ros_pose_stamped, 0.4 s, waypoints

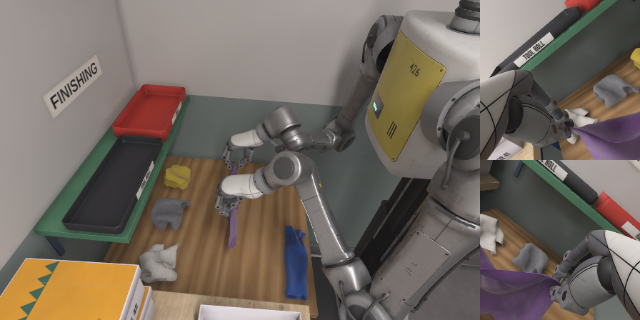R 482 -103 253, 17 0 -99, 98 5 17, 0, tips 18 45 132, 24 61 135, 7 61 134, -11 56 131. L 482 92 283, 17 -1 -99, -98 5 -17, 0, tips 18 -46 135, 27 -54 136, 6 -51 135, -11 -52 131. Base. Camera 437 574 885, 3 -75 -66, -100 -8 4
right_pose: {position: {x: 0.4822, y: -0.1034, z: 0.2529}, orientation: {x: 0.686, y: 0.722, z: 0.061, w: 0.061}}
right_gripper: {position: 0.0000}
right_thumb: {thumb_x: 0.0179, thumb_y: 0.0454, thumb_z: 0.1322}
right_index: {index_x: 0.0240, index_y: 0.0606, index_z: 0.1345}
right_middle: {middle_x: 0.0069, middle_y: 0.0605, middle_z: 0.1341}
right_ring: {ring_x: -0.0111, ring_y: 0.0564, ring_z: 0.1313}
left_pose: {position: {x: 0.4817, y: 0.0921, z: 0.2829}, orientation: {x: -0.685, y: 0.723, z: -0.062, w: 0.059}}
left_gripper: {position: 0.0000}
left_thumb: {thumb_x: 0.0178, thumb_y: -0.0461, thumb_z: 0.1347}
left_index: {index_x: 0.0268, index_y: -0.0536, index_z: 0.1356}
left_middle: {middle_x: 0.0064, middle_y: -0.0508, middle_z: 0.1354}
left_ring: {ring_x: -0.0110, ring_y: -0.0517, ring_z: 0.1314}
base: {forward: 0.0000, left: 0.0000, turn_left: 0.000}

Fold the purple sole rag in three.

right_pose: {position: {x: 0.4826, y: -0.1046, z: 0.2771}, orientation: {x: 0.699, y: 0.710, z: 0.060, w: 0.061}}
right_thumb: {thumb_x: 0.0179, thumb_y: 0.0554, thumb_z: 0.1283}
right_index: {index_x: 0.0229, index_y: 0.0524, index_z: 0.1315}
right_middle: {middle_x: 0.0067, middle_y: 0.0577, middle_z: 0.1329}
right_ring: {ring_x: -0.0111, ring_y: 0.0572, ring_z: 0.1313}
left_pose: {position: {x: 0.4819, y: 0.1021, z: 0.2907}, orientation: {x: -0.697, y: 0.712, z: -0.061, w: 0.059}}
left_thumb: {thumb_x: 0.0198, thumb_y: -0.0651, thumb_z: 0.1277}
left_index: {index_x: 0.0225, index_y: -0.0422, index_z: 0.1308}
left_middle: {middle_x: 0.0060, middle_y: -0.0459, middle_z: 0.1328}
